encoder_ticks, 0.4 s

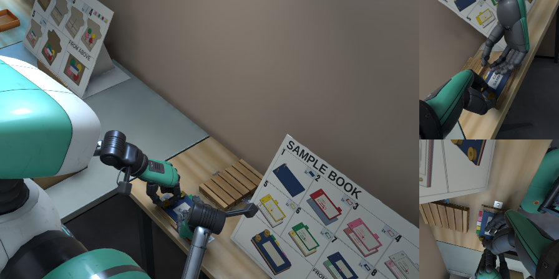R joints 16 5 -28 110 26 -80 153, 477 55 64, 48 84 -27, -13 -24 -96, 16, tips 15 31 125, 21 63 125, 4 62 125, -12 63 121, -28 65 110. L joints 21 49 -35 123 36 -60 15, 444 130 37, 5 -1 -100, -83 56 -5, 5, tips 15 -33 124, 15 -62 125, 7 -45 63, -10 -43 56, -22 -42 51. Torso joints 222. Base. Camera -54 -510 1000, 52 52 -68, 73 -68 4
2229,2106,1727,3300,2343,1132,3786,16,15,31,125,21,63,125,4,62,125,-12,63,121,-28,65,110,2282,2603,1649,3447,2460,1371,2217,5,15,-33,124,15,-62,125,7,-45,63,-10,-43,56,-22,-42,51,222,0,0,2048

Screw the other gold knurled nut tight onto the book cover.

2225,2107,1727,3299,2343,1141,3784,18,15,31,125,21,63,125,3,66,126,-12,63,121,-28,65,110,2349,2652,1616,3387,2705,1438,1941,0,15,-35,124,15,-60,125,7,-45,63,-10,-43,56,-21,-41,51,221,0,0,2048
